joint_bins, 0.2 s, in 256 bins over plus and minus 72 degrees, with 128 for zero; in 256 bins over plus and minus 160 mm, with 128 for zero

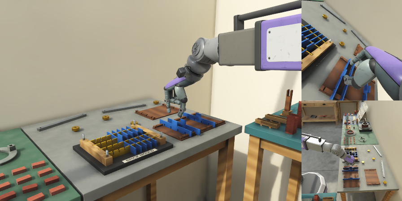R joints 7 83 105 13 -48 -22, 734 -41 69, 0 0 -100, 99 15 0, 18, tips 15 22 122, 15 73 123, 6 37 87, -8 31 78, -18 32 70. Torso joints 697. Base. Camera 70 438 337, 83 -49 -27, -51 -86 -1

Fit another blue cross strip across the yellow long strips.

128 128 129 128 128 127 49 128 128 128 128 128 128 128 128 128 128 128 128 128 128 128 128 128 128 128
